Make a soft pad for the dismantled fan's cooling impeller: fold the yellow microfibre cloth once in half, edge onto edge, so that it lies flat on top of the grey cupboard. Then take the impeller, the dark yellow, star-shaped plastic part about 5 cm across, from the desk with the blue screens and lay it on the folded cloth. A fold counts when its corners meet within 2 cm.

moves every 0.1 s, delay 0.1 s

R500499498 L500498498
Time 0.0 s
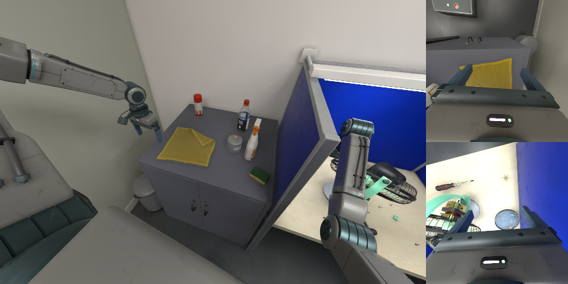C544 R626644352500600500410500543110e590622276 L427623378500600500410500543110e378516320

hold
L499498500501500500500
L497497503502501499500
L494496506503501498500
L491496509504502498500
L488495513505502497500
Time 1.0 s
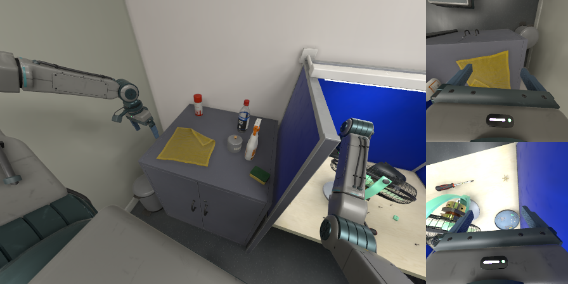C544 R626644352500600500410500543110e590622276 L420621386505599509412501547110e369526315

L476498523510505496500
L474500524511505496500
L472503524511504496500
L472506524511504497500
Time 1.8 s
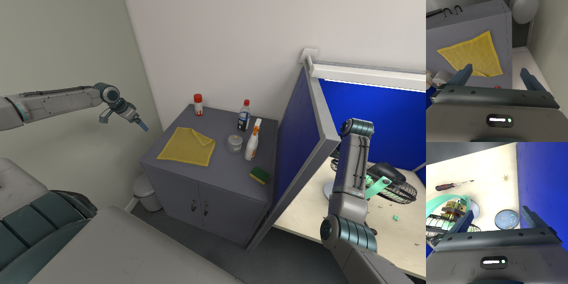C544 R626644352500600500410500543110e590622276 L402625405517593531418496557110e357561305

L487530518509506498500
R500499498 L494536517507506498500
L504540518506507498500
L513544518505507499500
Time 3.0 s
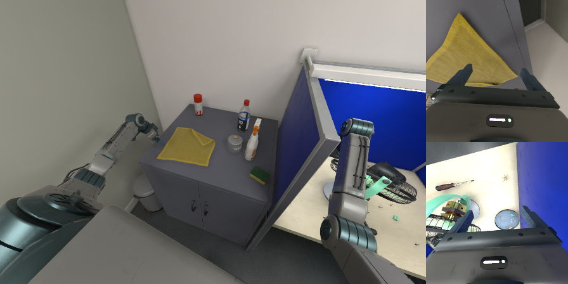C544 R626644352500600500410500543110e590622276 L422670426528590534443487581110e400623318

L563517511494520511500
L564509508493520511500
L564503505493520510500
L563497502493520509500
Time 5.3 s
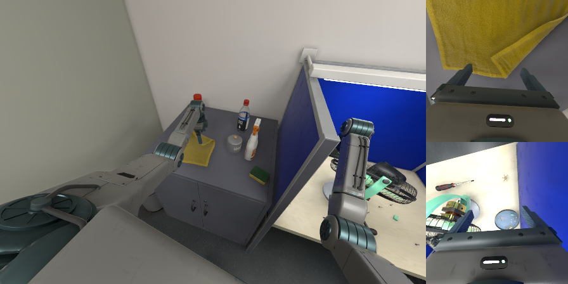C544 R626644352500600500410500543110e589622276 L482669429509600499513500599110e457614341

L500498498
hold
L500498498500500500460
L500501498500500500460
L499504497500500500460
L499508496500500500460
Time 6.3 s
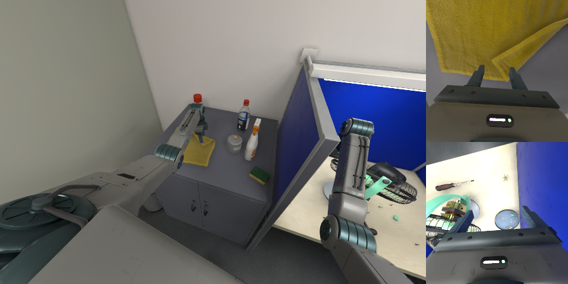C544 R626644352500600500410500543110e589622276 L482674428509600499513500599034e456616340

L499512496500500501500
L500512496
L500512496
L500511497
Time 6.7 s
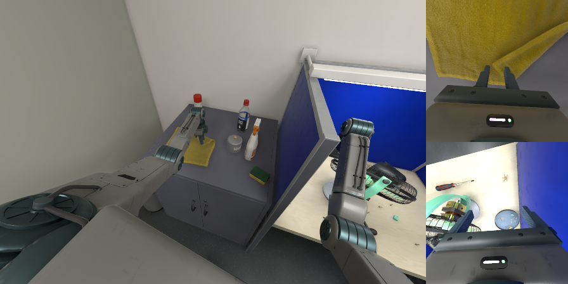C544 R626644352500600500410500543110e589622276 L482679427508600499513500599032e457616340

L500510498
L500509498
L500508498
hold
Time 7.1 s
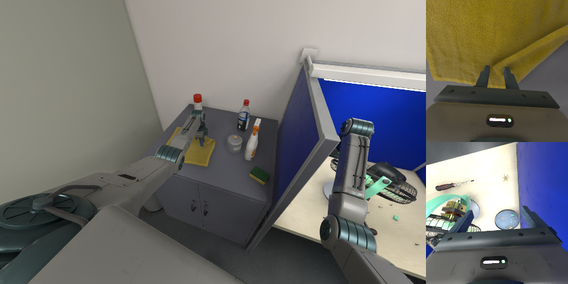C544 R626644352500600500410500543110e589622276 L482684427508600499513500599032e458616340

L500501498
hold
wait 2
L500500498
hold
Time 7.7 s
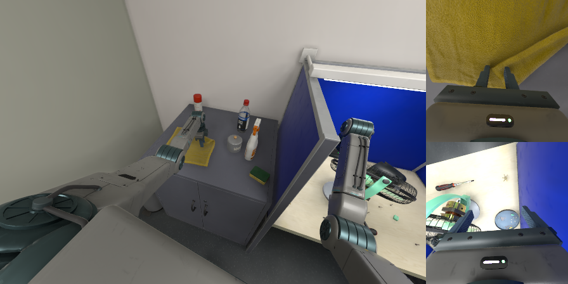C544 R626644352500600500410500543110e589622276 L482684427508600499513500599032e458615340

L500500498
hold
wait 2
L500499498
L500500498
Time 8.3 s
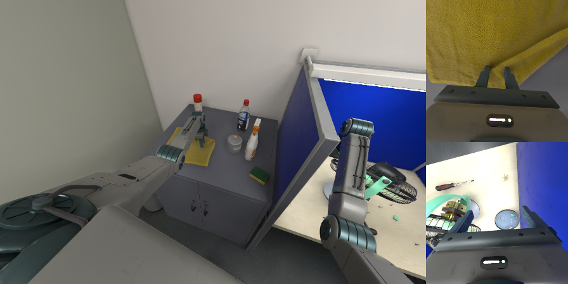C544 R626644352500600500410500543110e589622276 L482685427508600499513500599032e458615340

L500500498
hold
hold
L500500498
L499501498
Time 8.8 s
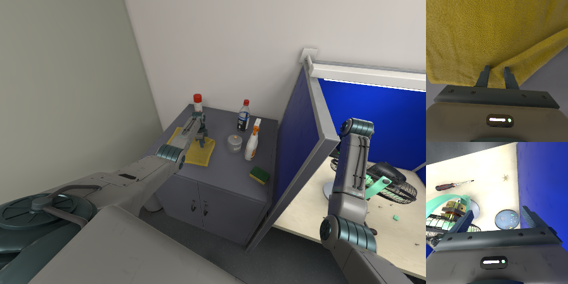C544 R626644352500600500410500543110e589622276 L482686427508600499513500599032e458615340

hold
hold
L500499498
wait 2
L500500498
L500501498
hold
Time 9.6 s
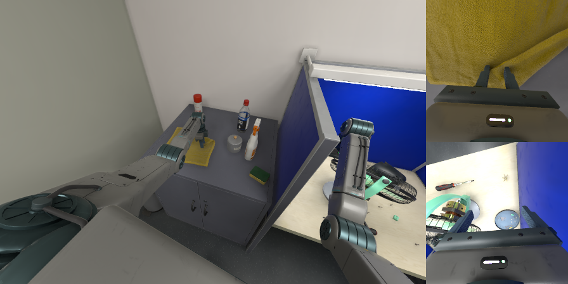C544 R626644352500600500410500543110e589622276 L482686428508600499513500599032e458615340

hold
hold
L500499498500500500490
L500497498500500500490
L499497498500500500490
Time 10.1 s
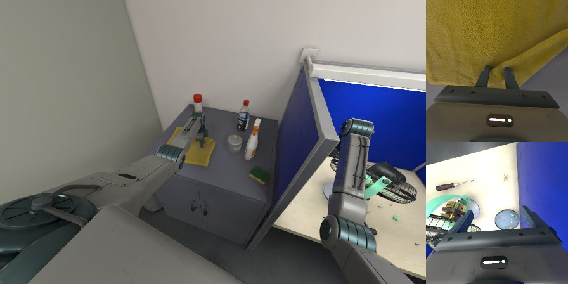C544 R626644352500600500410500543110e589622276 L482686428508600499513500599031e458615340

L499498498500500500490
L499498498500500500490
L500498497500500500490
L500498497500500500494
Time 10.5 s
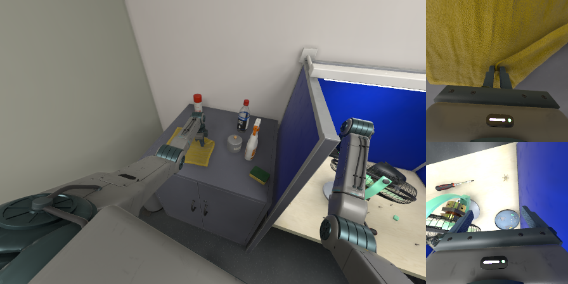C544 R626644352500600500410500543110e589622276 L482686427508600499513500599011e458615340

L500498498500500500494
L500498498
hold
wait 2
L501494498
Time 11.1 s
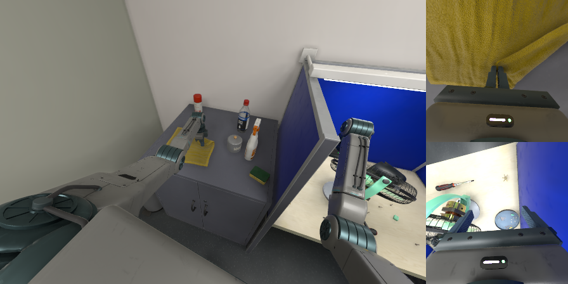C544 R626644352500600500410500543110e589622276 L482686427508600499513500599004e458616340

L501488497
L503479497
L505473497
L506474497
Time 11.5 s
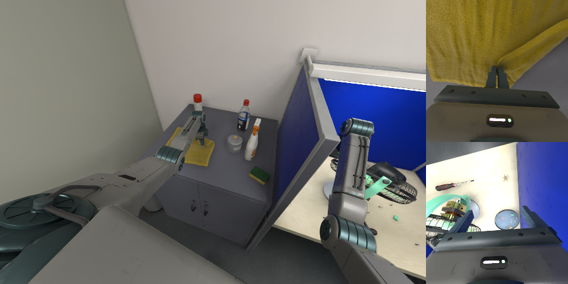C544 R626644352500600500410500543110e589622276 L482681427508600499513500599004e457617339

L505479497
hold
hold
L500497498
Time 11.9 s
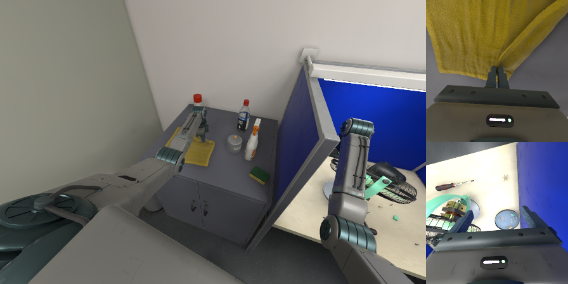C544 R626644352500600500410500543110e589622276 L484675427508600499513500599004e457617339

hold
hold
L501494498500498499500
L503489498500495499500
L506480497500490499500
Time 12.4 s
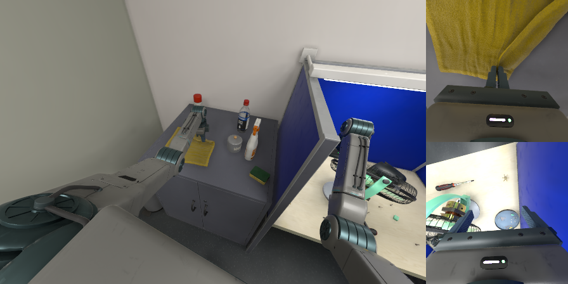C544 R626644352500600500410500543110e589622276 L484674427509600499512500599004e457617339

L509473496500485499500
L513465494501481498500
L516461491501479498500
L518460488501479497500
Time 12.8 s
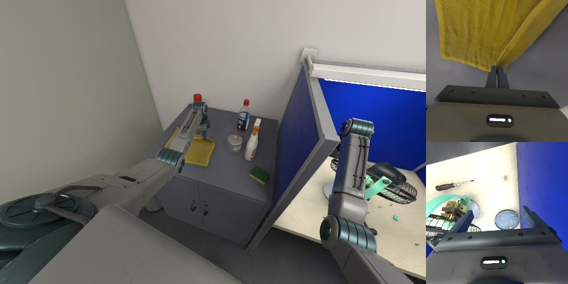C544 R626644352500600500410500543110e589622276 L488665426510599502493499600004e458619337

L518462485500478497500
L515468480500478497500
L511476476500478498500
L507485473501478498500
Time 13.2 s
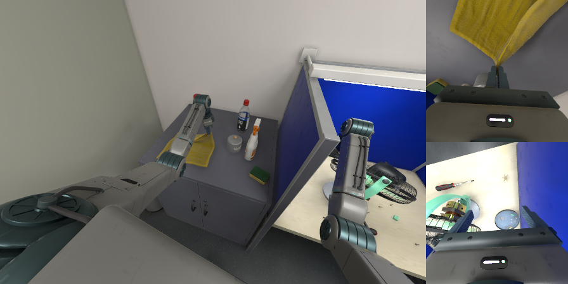C544 R626644352500600500410500543110e589622276 L494652419512599506464499593004e458623334

L504492473501478498500
L501499474500479498500
L499503478500481498500
L498505483500486498500
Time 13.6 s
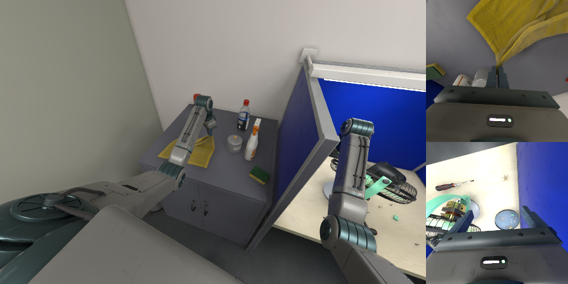C544 R626644352500600500410500543110e589622276 L495651412512599510443499582004e457631327

L499503489500490498500
L499501494500495499500
hold
hold
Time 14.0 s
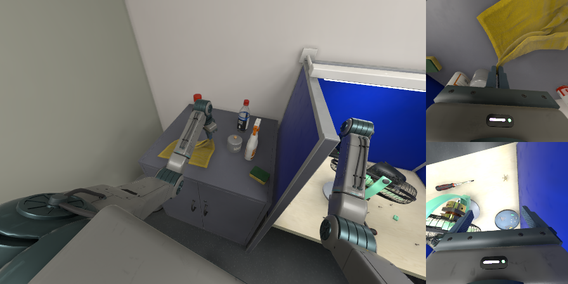C544 R626644352500600500410500543110e589622276 L495652408513599511434500575004e456633325

hold
hold
L500502494
L499506489
L498514481500501500500
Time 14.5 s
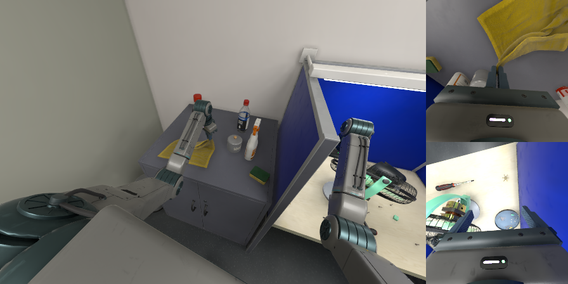C544 R626644352500600500410500543110e589622276 L494653407513599511434500575004e455634323

L497520475500502500500
L496525471500503500500
L496527470500503500500
L496529470500503500500
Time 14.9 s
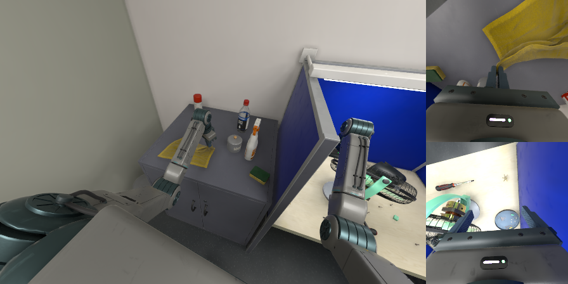C544 R626644352500600500410500543110e589622276 L493662398513599511436500577004e452641315

L496531471500504500500
L496531474
L495531478500503500500
L495526483500502500500
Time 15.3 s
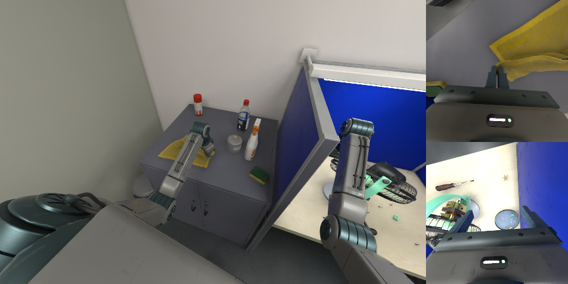C544 R626644352500600500410500543110e589622276 L492673389514599510440500580004e448647305

L496521487500502500500
L497517490500502500500
L498515492
L498514493500501500500
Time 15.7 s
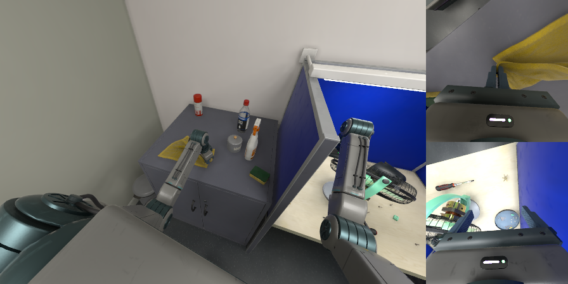C544 R626644352500600500410500543110e589622276 L491681385514599510442500581004e446650300

L498511494500501500500
L499506496
hold
hold
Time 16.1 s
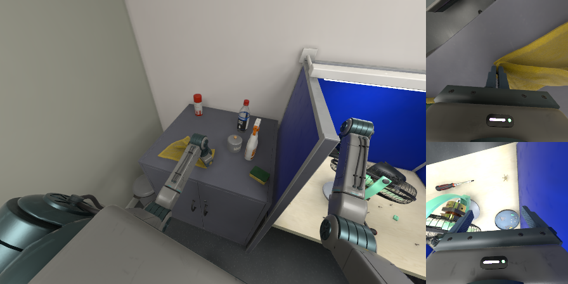C544 R626644352500600500410500543110e589622276 L490684384514599510442500582004e446651298

hold
hold
hold
L500499500
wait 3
L495499500
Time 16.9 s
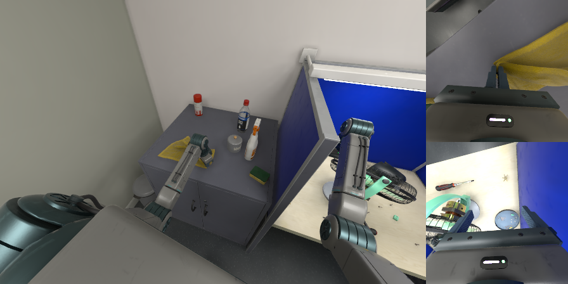C544 R626644352500600500410500543110e589622276 L490684384514599510442500582004e446650298

L491499502
hold
hold
L498499499
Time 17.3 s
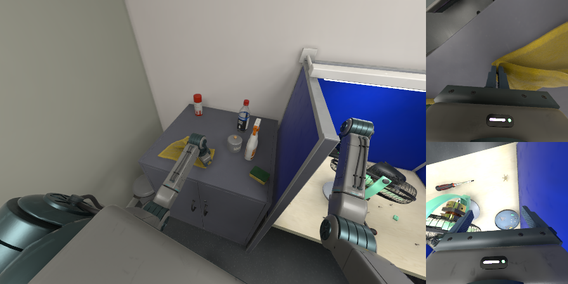C544 R626644352500600500410500543110e590622276 L488684385514599510442500582004e444650299

L499499499
hold
hold
L500499499500500500528
hold
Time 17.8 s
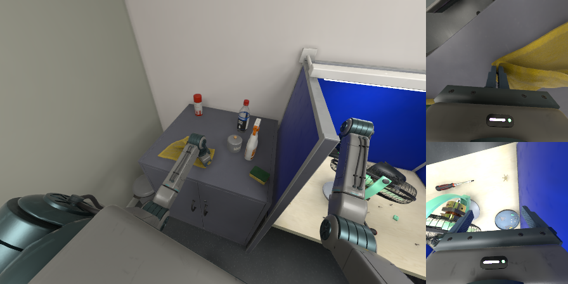C544 R626644352500600500410500543110e589622276 L488684385514599510442500582004e444650299

hold
L500498499
hold
hold
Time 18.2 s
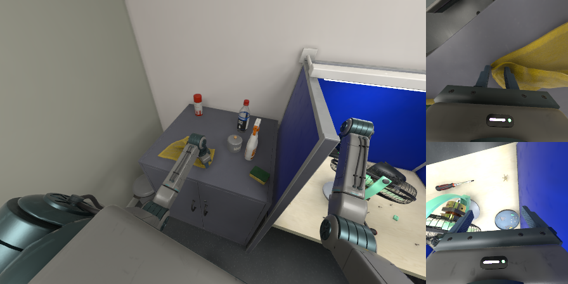C544 R626644352500600500410500543110e589622276 L488684385514599510442500582032e444650299

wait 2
L500498499
L500492499
L499484499
L497475502
L493470507500498500500
